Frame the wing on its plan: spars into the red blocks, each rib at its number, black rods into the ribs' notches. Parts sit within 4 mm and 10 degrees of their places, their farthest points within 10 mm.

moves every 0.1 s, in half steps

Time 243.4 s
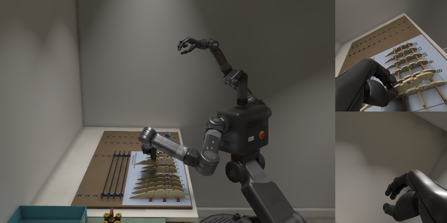C518 R524546709427561470443421478014t515532625i523562625m507561625r490540566l478540559e616596757 L493679602518598510517507402000t515461624i524447626m506447625r490457555l478459551e556655554

L544530451500522498500
L521530475
L507520493
hold
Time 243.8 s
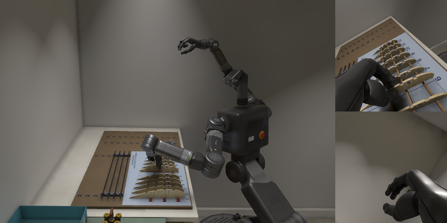C518 R524546709427561470443421478014t515532625i523562625m507561625r490540566l478540559e616596757 L499685595520598509508507401000t515461624i524447626m506447625r490457555l478459551e561657553

Lm500508496
L500498502
hold
hold
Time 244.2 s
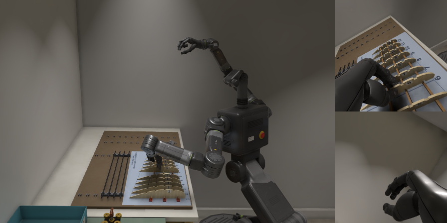C518 R524546709427561470443421478014t515532625i523562625m507561625r490540566l478540559e616596757 L499685595520598508508507401000t516461624i524447626m507447625r490457555l478459551e561657553

L499500504500502498500
L497502504501502496500
L497506504501502494500
L498506502501502494500
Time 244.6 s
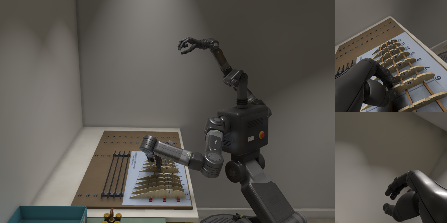C518 R524546709427561470443421478014t515532625i523562625m507561625r490540566l478540559e616596757 L498686595522597509507507401000t516461624i524447626m507447625r490457555l478459551e559657553

L498508502501502494500
L500510502
L500510502501500496500
L498512502501500496500
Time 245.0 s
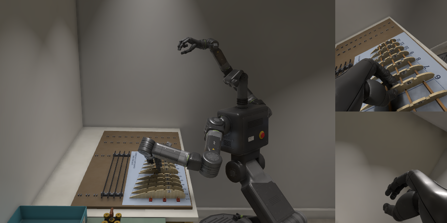C518 R524546709427561470443421478014t515532625i523562625m507561625r490540566l478540559e616596757 L498688595525596509506508400000t516461624i524447626m507447625r490457555l478459551e558657554

L500512502499500496500
L500514502
L502516502500500502500
L504516501499500504500
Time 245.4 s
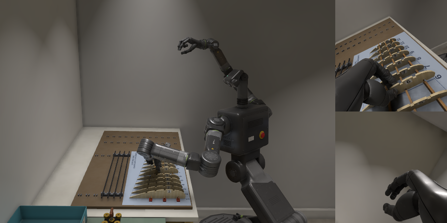C518 R524546709427561470443421478014t515532625i523562625m507561625r490540566l478540559e616596756 L498689596527596509506508401000t516460624i524447626m507447625r490457555l478459551e557657554

L506516499499500506500
L500498500500500500500t501485494i497511495m498510495
L502496500500500500500
hold
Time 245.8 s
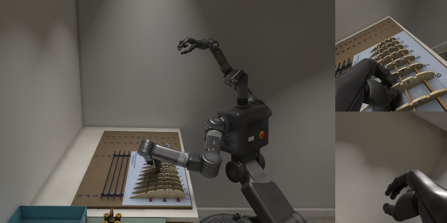C518 R524547709427561470443421478014t515532625i523562625m507561625r490540566l478540559e616596756 L498690595526596509506508401000t516460623i524446626m506447625r490457555l478459551e558657554

hold
hold
hold
R501500504
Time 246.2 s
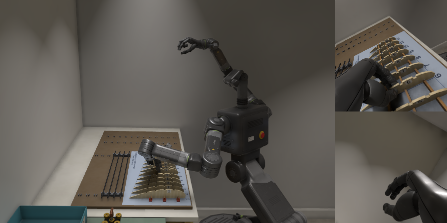C518 R524546709427561470443421478014t515532625i523562625m507561625r490540566l478540559e616596757 L498690595525596509506508401000t516461624i524447625m506447625r490457555l478459551e558657554

L502498502500500502500
L502498500501498504500
L504500501
L502500500504498503500
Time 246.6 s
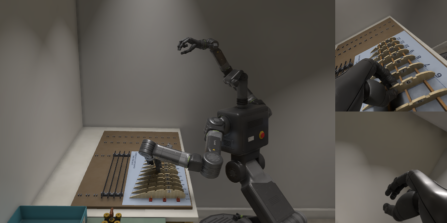C518 R524547709427561470443421478014t515532625i523562625m507561625r490540566l478540559e616596757 L498690595523597510507509401000t515461624i524447625m506447625r490457555l478459551e559658553

L502500500506498501500
L502502500506498501500
L504504501504498503500
L504506501501500504500
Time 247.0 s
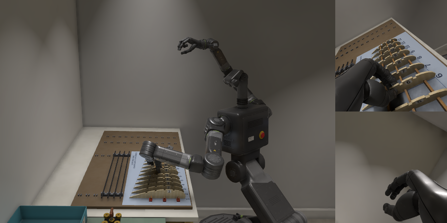C518 R524547709427561470443421478014t515532625i523562625m507561625r490540566l478540559e616596757 L498690595521597514508512401000t515460623i524447625m506447625r490457555l478459551e561659554

L504508501499500506500
L504512501499500506500
L504514501
L504518501500500502500
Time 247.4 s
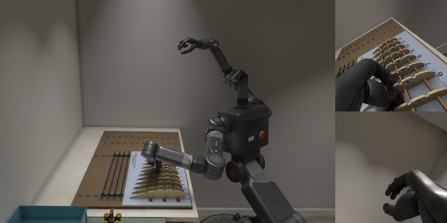C518 R524546709427561470443421478014t515532625i523562625m507561625r490540566l478540559e616596757 L498690595518597514508513401000t515460623i524447625m506447625r490457555l478459551e562660554

L504520501
L502514500
L502506500
L502502500
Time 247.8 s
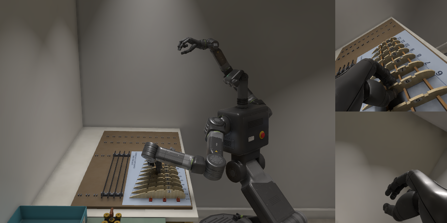C518 R524547709427561470443421478014t515532625i523562625m507561625r490540566l478540559e616596756 L498691595517597514508513401000t515461623i524447625m506447625r490457555l478459551e562660554

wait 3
Lt501489497i499506498m500506498
L502502500t500497499i500501499m500501499
L502500500t500501500i500499500m500499500
Lt500501500i499499500m500499500
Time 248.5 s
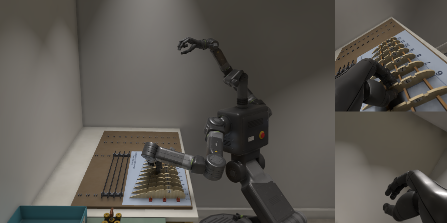C518 R524547709427561470443421478014t515532625i523562625m507561625r490540566l478540559e616596757 L498691595517597514508513401000t515461624i524446625m506446626r490457555l478459551e563660554

L502498502t500502500i499499500m500499500
L502496502t500502500i500498500m500498500
Lt500506500i500493500m499493500r500501502l500501501
L502494502t500505500m500494499r500504503l501502505
